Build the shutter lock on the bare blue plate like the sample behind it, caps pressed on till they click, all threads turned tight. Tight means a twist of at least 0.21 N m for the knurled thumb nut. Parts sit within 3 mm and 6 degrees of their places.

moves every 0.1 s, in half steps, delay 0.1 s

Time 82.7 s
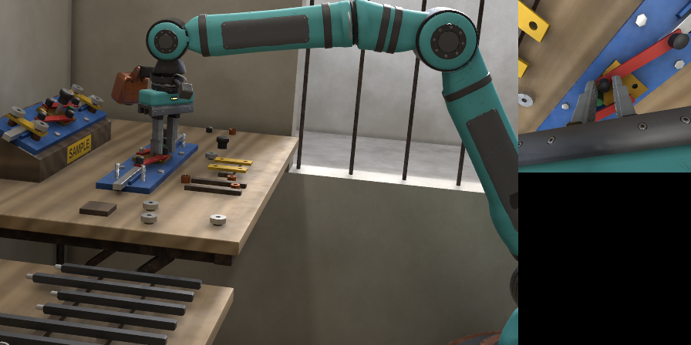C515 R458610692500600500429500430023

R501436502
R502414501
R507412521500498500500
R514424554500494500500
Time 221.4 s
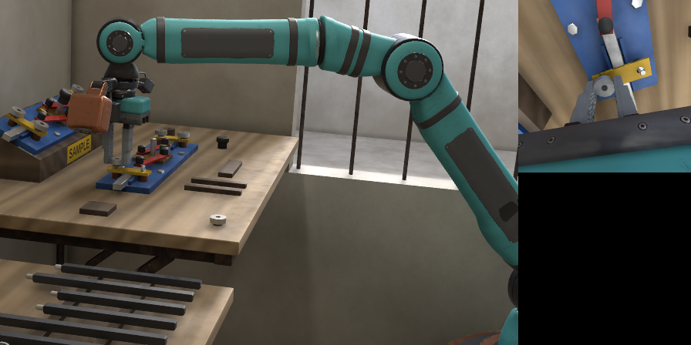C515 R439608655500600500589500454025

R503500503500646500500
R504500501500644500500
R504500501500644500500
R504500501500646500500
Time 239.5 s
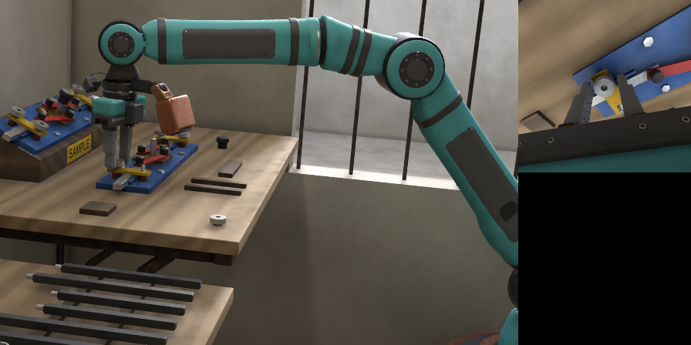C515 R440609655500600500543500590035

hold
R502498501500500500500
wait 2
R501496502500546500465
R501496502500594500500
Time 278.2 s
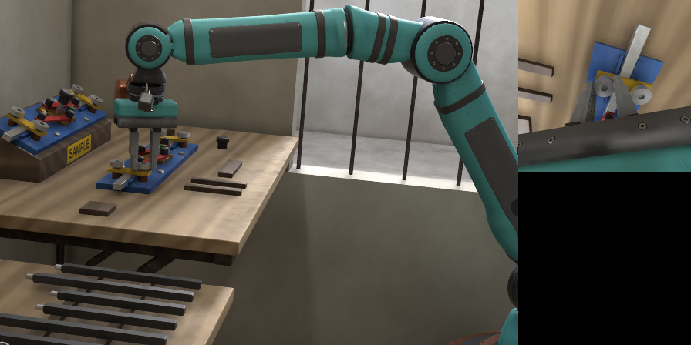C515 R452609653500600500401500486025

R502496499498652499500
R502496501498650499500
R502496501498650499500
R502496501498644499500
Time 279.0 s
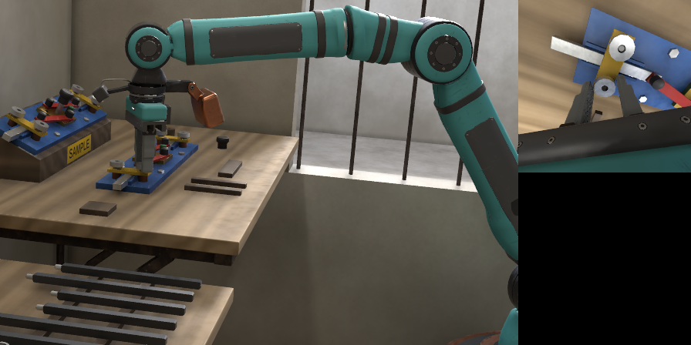C515 R452609653500600501461499592035

hold
R501498502498492499500
R502496501498452499500
R502496501500408500500
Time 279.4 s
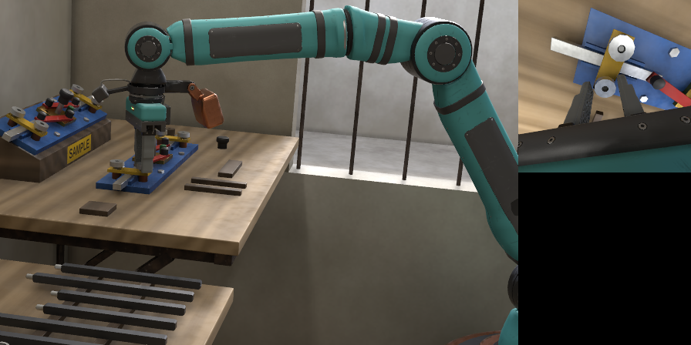C515 R452609653500600500456500590035

R502496501499370502500
R504496501499354502500
R504496501499350502500
R503496503500348500500
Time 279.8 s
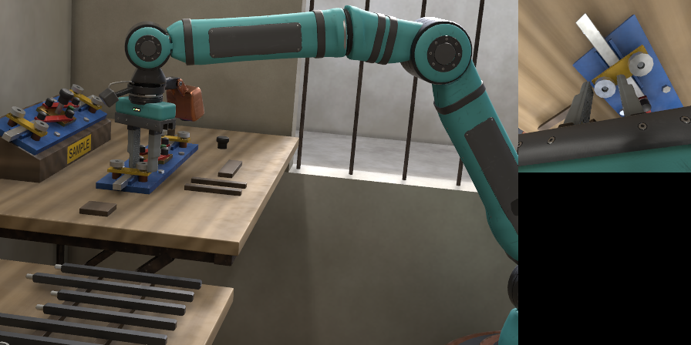C515 R452609653500600500407500536035

R502498501502348501500
R502498501502348501500
R502498501499350502500
R504496501499350502500
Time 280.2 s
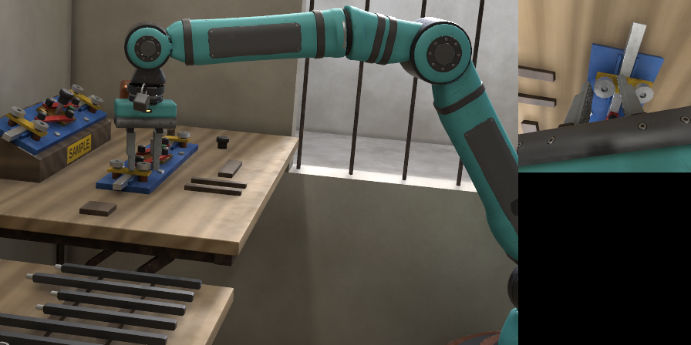C515 R452609653500600500411501455035

R503496503499350502500
R501496502499348502500
R502496501500348500500
R502496501500348500500
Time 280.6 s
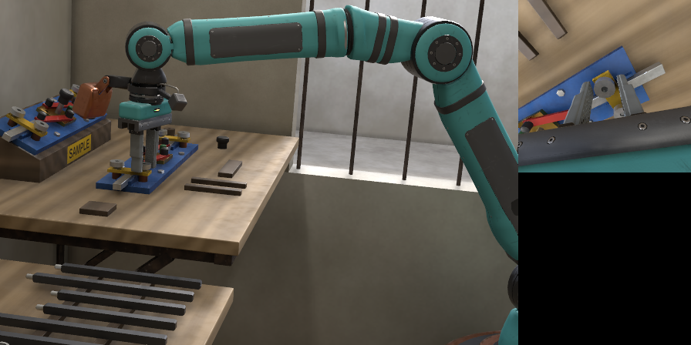C515 R452609653500600500474500404035

R502496501500350500500
R501496502500350500500
R501496502500350500500
R503498503498348499500
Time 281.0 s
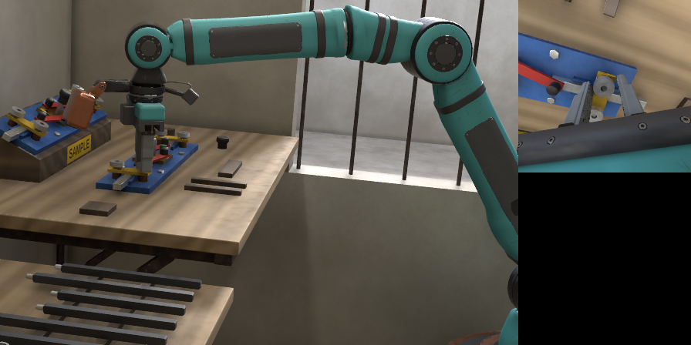C515 R452609653500600501554501416035

R504498501498348499500
R504498501498348499500
R502496501500350500500
R502496501500350500500
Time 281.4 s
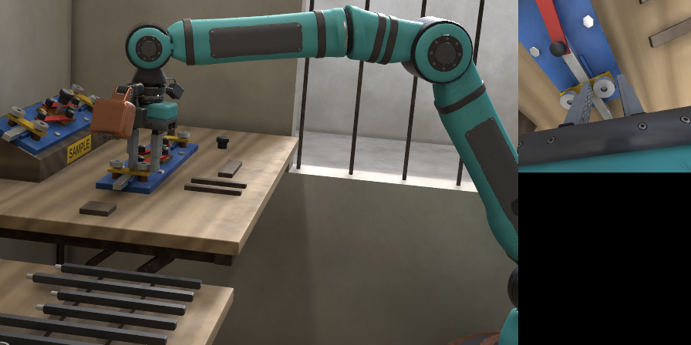C515 R452609653500600500599500484035

R501496502500350500500
R501496502500348500500
R501496502500348500500
R502496501500356500500
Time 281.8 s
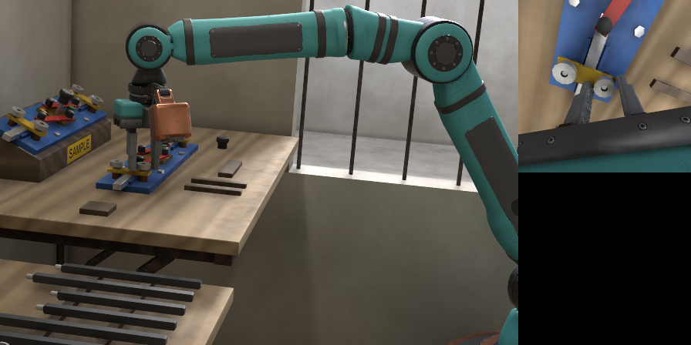C515 R452609653500600500578500563035

R502496501500396500500
R502498501500440500500
hold
hold
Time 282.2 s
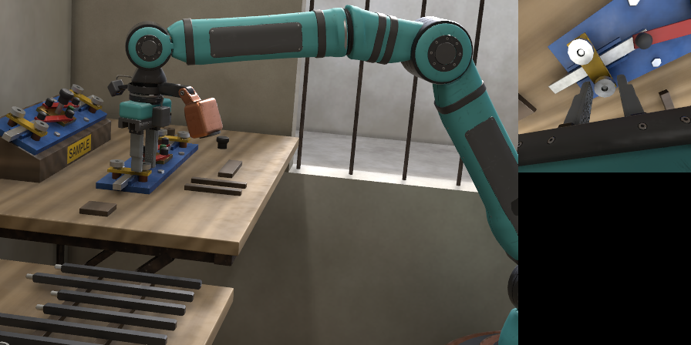C515 R452609653500600500542500591035

R504496501
hold
R504496501500526500465
R502496501500568500500
R502496501500608500500
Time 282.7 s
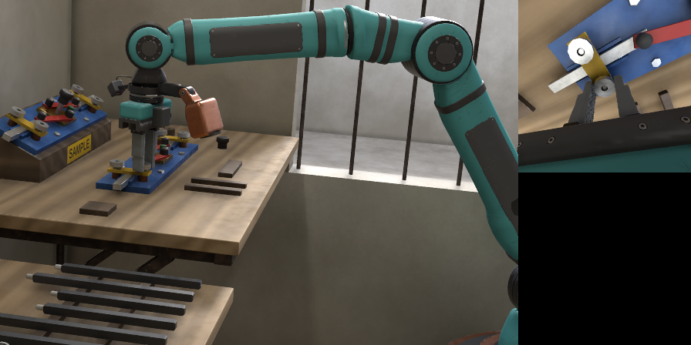C515 R452609653500600500551500586026

R502496501500632500500
R502496501500642500500
R501496502500644500500
R501496502500644500500
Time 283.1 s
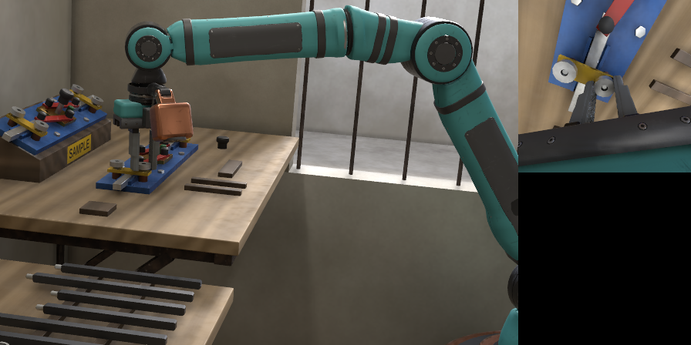C515 R452609653500600500596500528025

R501496502500644500500
R503496503500644500500
R504496501499644502500
R504496501499644502500
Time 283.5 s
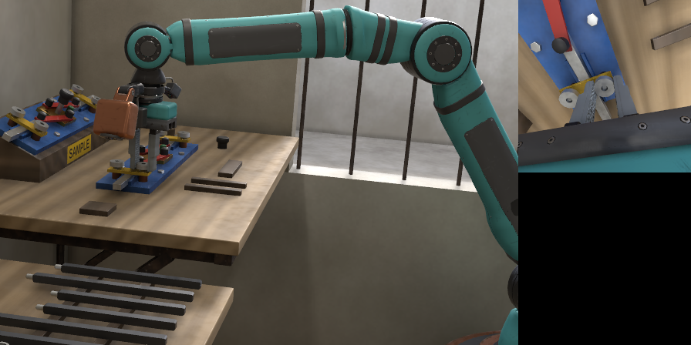C515 R452609653500600500587500451025

R504496501499644502500
R504496501500644500500
R504496501500644500500
R504496501500644500500
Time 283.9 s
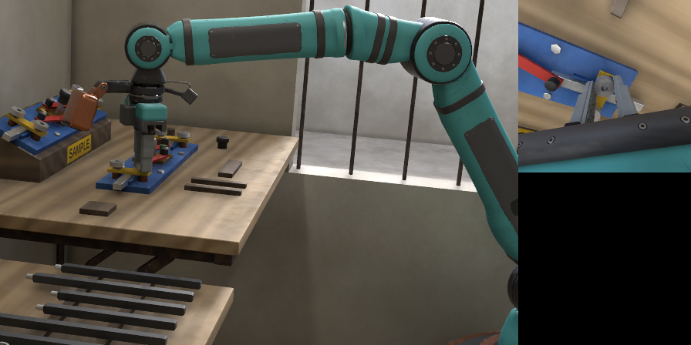C515 R452609653500600500526500403025

R504496501500644500500
R504496501500644500500
R504496501500644500500
R504496501500644500500
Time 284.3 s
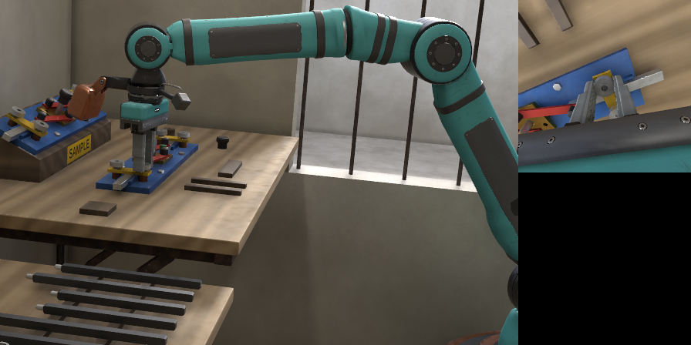C515 R452609653500600500449500414025

R504496499500644500500
R504496499500644500500
R504496499500646500500
R502496499500648500500
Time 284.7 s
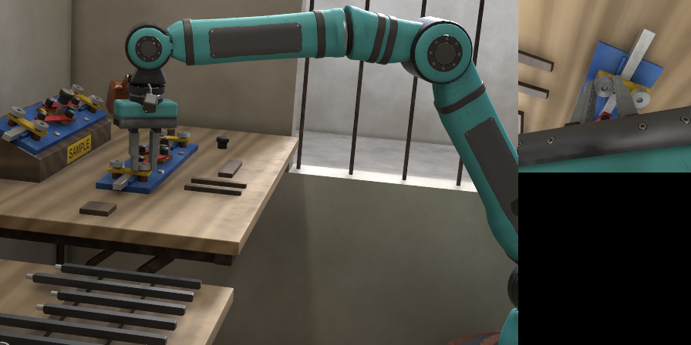C515 R452609653500600500403500475027

R502496501500648500500
R503496503500624500500
R503496503498580499500
hold
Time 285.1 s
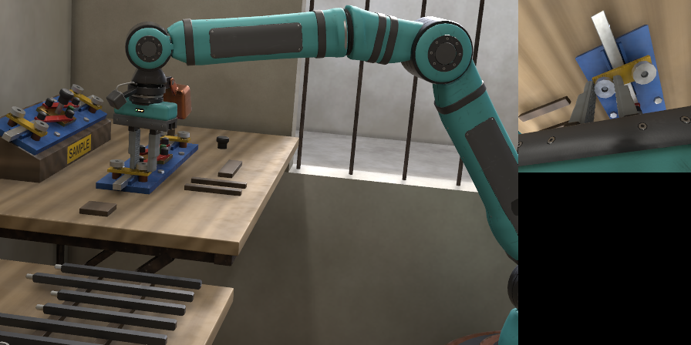C515 R452609653499600500410499544026

hold
hold
hold
R504496501500502500510
R504496501500502500509
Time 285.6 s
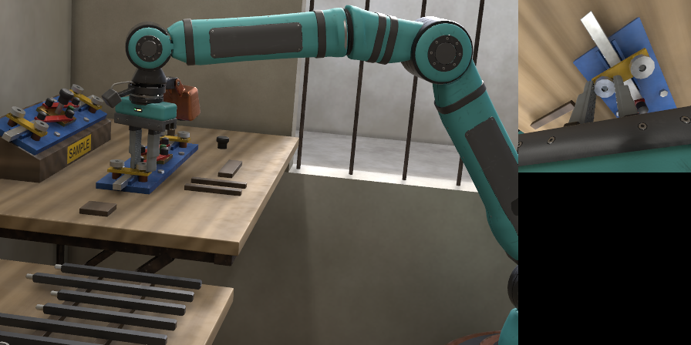C515 R452609653500600500412500548026

hold
hold
R502494501
R502478501
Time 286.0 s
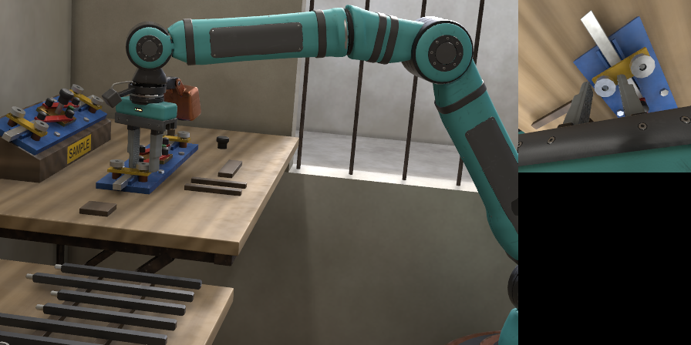C515 R452609653500600500413500549036

R503458505
R512448530500492500500
R523450560500482500500
R537464597500460500500
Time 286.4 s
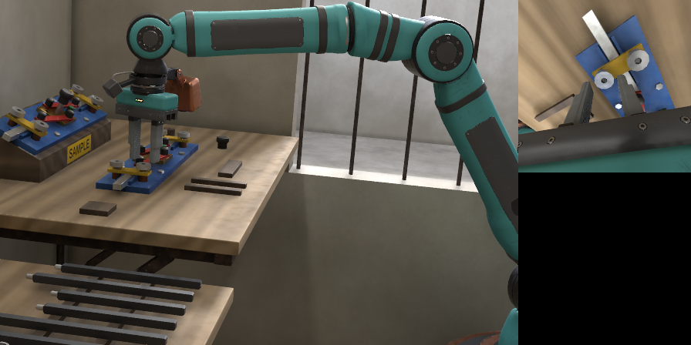C515 R453603656500600500411500546035

R546478619500438500509
R550490634500424500500
R552496637500416500500
R553498639502414501500
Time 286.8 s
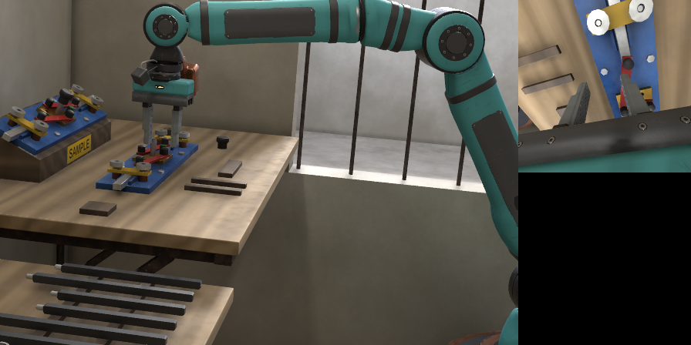C515 R460601676500600499401500511044

R555496640502414501500
R555496640502414501500
R553496639502414501500
R553498639500414500500
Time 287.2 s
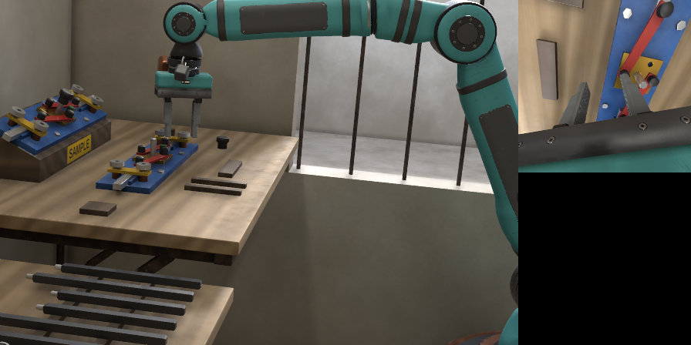C515 R469601698500600500407500464044

R553498639499412502500
R553496639499414502500
R553496639501412502500
R553498639502414501500
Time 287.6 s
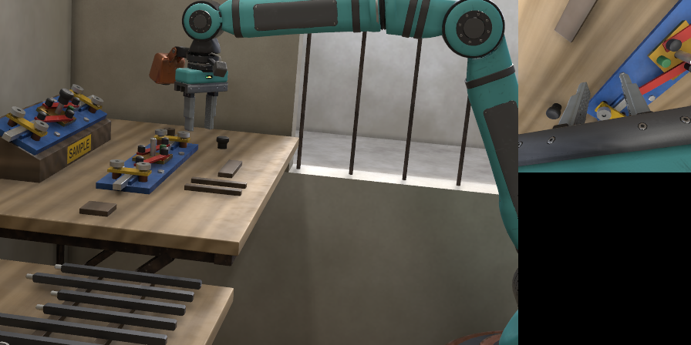C515 R477601720500600499434499425044

R553498639502414501500
R550504634502422501500
R546514625502434501500
R537530593502456501500
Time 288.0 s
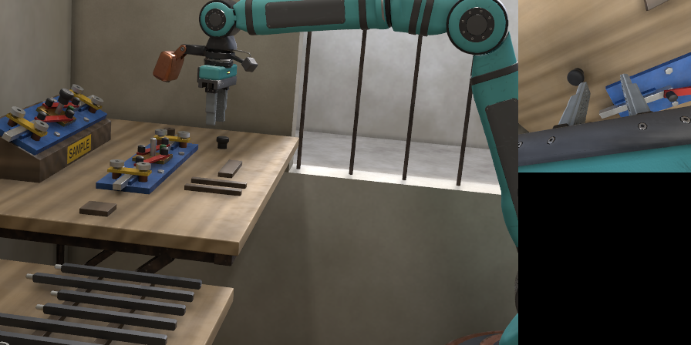C515 R484602741500600500473500404044

R523540558500476500500
R512534526500490500500
hold
hold
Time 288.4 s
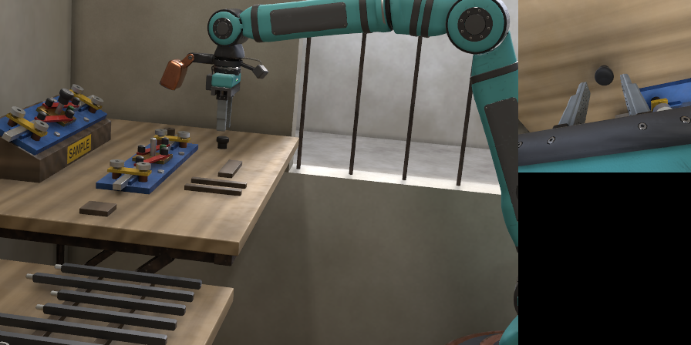C515 R487607749500600499484499401044

hold
R502498499
hold
R501504498
R501516498
R501528498
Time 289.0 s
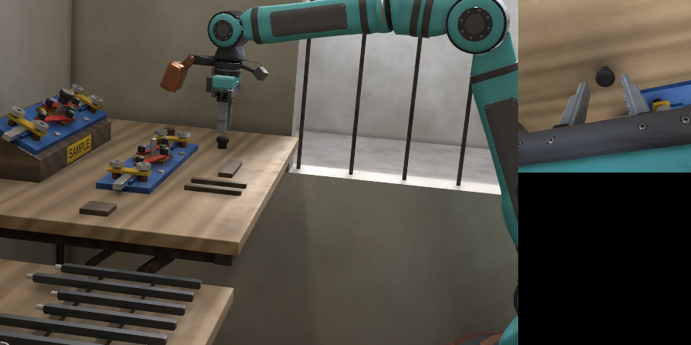C515 R487608749500600500484500401044

R501534498
R501532498
R501524498
R501514498
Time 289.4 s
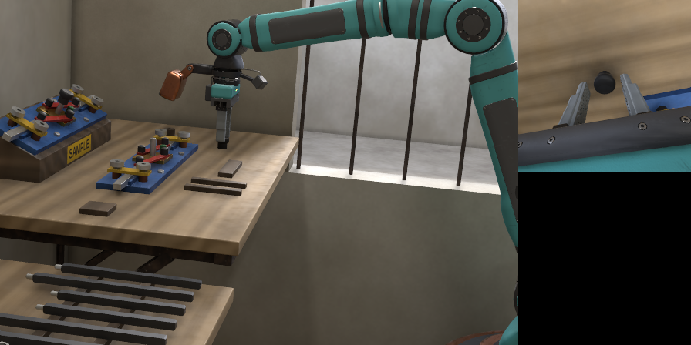C515 R487614749500600500484500401044

R502508499
hold
hold
hold
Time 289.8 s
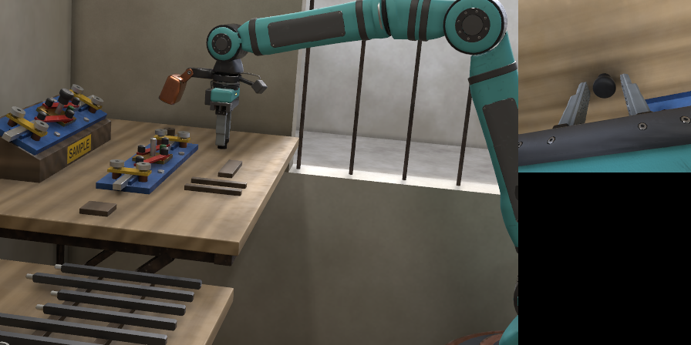C515 R487615749500600500484500401044

R502498501500500500460
R502496501500500500460
R502496501500500500466
hold
R501476498
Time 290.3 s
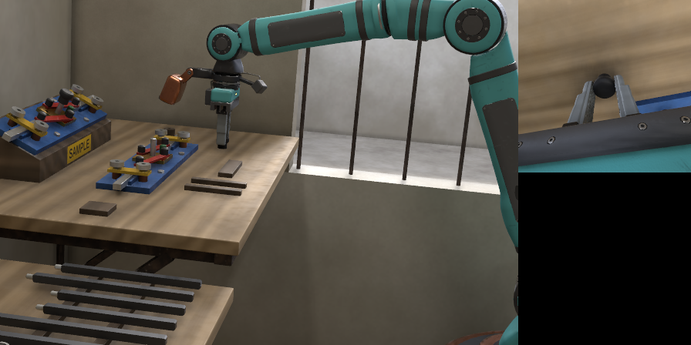C515 R487615749500600500484500401028

R501438498
R495400488
R487380473
R469392446
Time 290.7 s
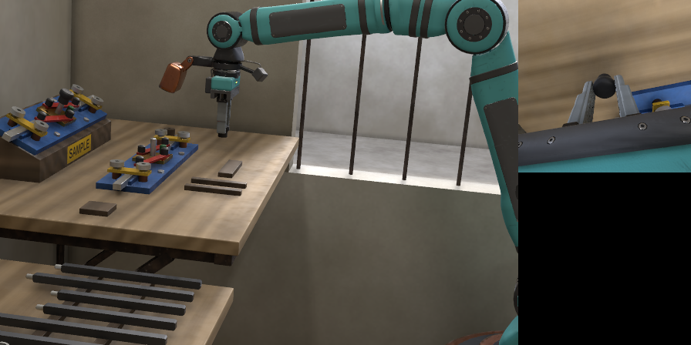C515 R486603748500600500484500401028

R450422418
R434452393
R427476380
R424488375
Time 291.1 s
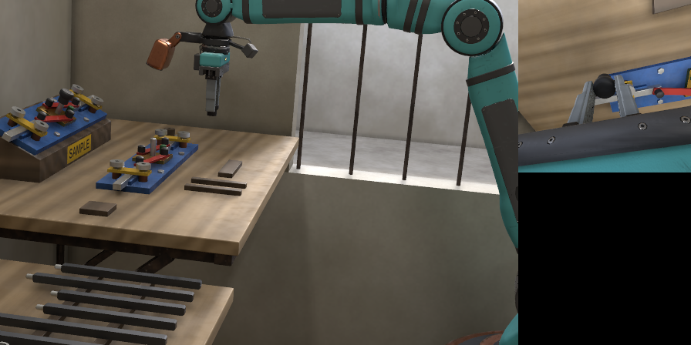C515 R477593733500600500484500401028

R424494375
R422498375
R425498373
R424500375
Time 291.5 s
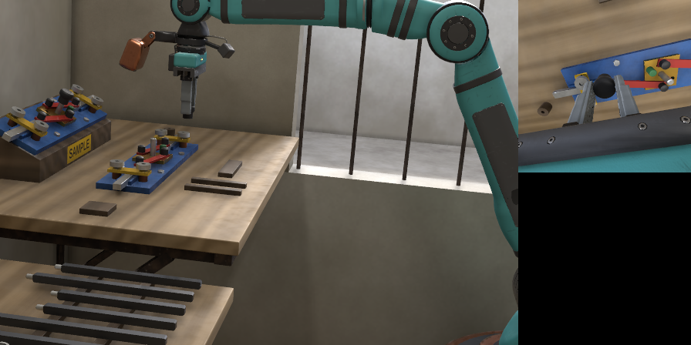C515 R465593713500600500484500401028

R428498378
R437506398
R454520425
R475526456
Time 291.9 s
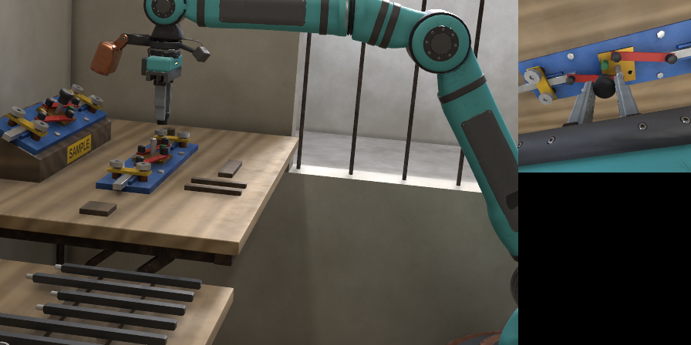C515 R454594696500600500484500401028

R489520480
hold
hold
hold
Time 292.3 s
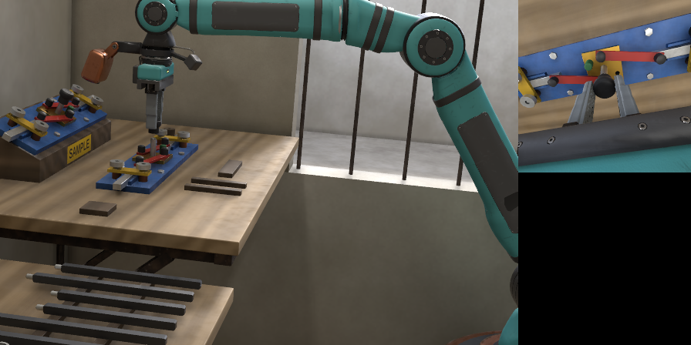C515 R452597693500600500484500401028

R503502503
R503508503
R503514503
R502518501
R502522501
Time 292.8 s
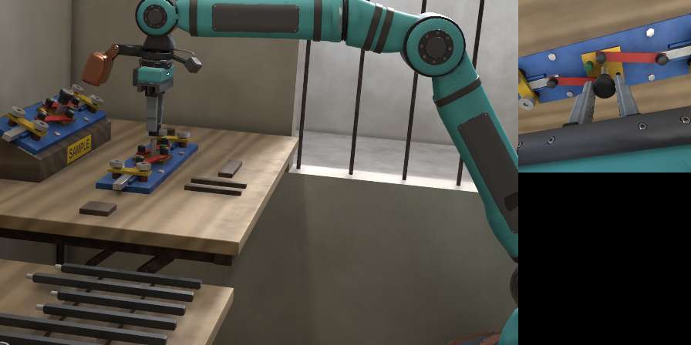C515 R452599693500600500484500401028

R502524501
R502518501
hold
hold
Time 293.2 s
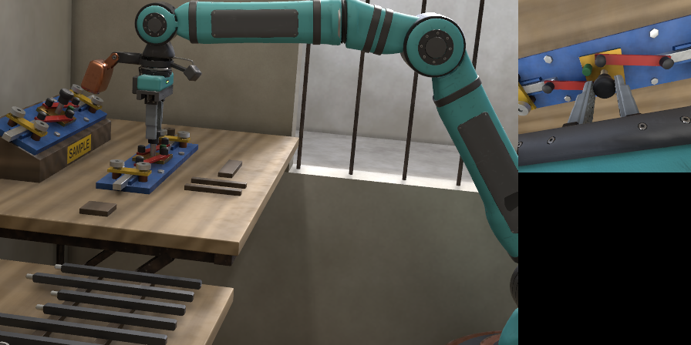C515 R452602693500600500484500401028

hold
R501500502500500500510
R501500502500500500509
hold
R504496501
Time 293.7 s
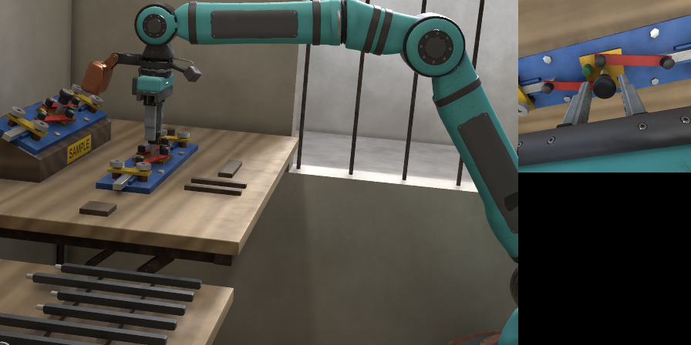C515 R452603693500600500484500401037

R504484501
R502462501
R502454501
R502462501
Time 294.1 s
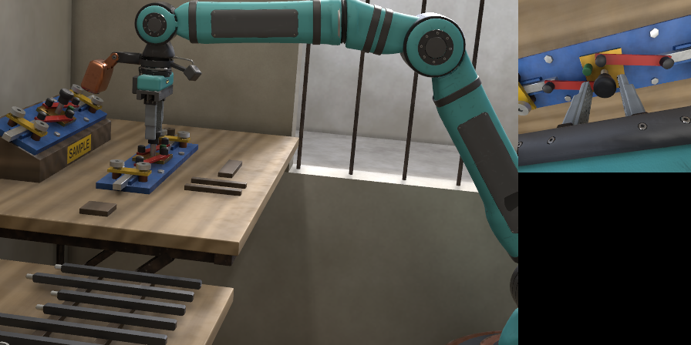C515 R452600693500600500484500401037

hold
hold
hold
R502498501500500500463
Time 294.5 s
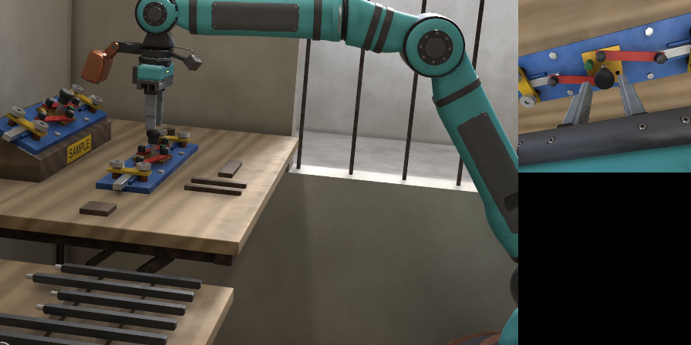C515 R452597693500600500484500401037

hold
hold
hold
R504498501
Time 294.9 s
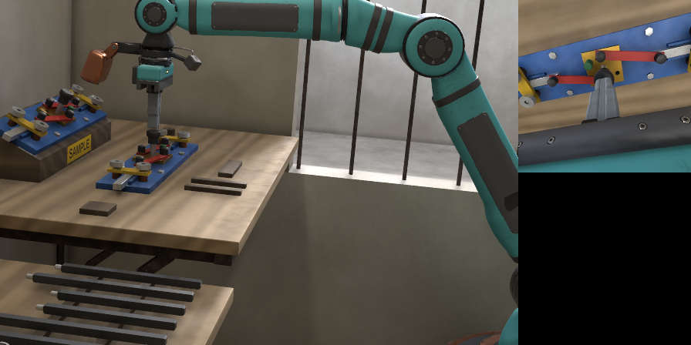C515 R452597693500600500484500401000

R504506501
R504514501
R501524502
R499530502
R498536501
